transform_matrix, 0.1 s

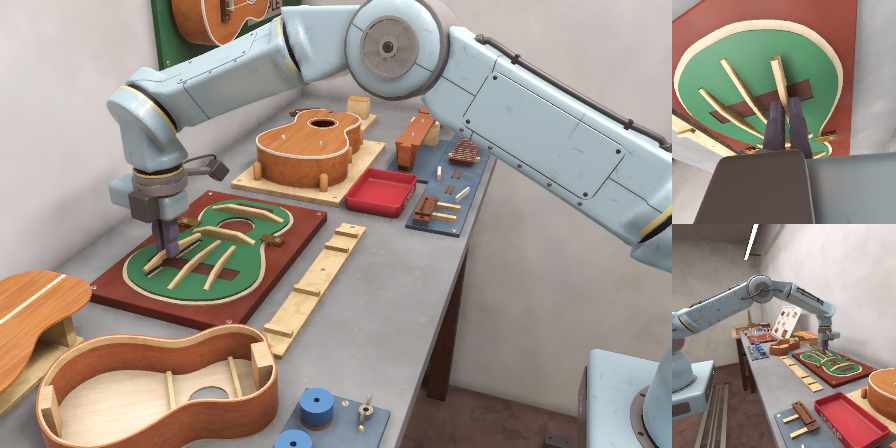R 735 -57 48, 0 0 -100, 99 -16 0, 5. Base. Camera 282 548 488, 29 -82 -49, -94 -34 2
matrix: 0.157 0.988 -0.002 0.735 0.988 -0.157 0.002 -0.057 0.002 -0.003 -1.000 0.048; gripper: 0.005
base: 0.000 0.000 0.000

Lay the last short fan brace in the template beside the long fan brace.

matrix: 0.158 0.987 -0.002 0.734 0.987 -0.158 -0.001 -0.057 -0.002 -0.001 -1.000 0.046; gripper: 0.000
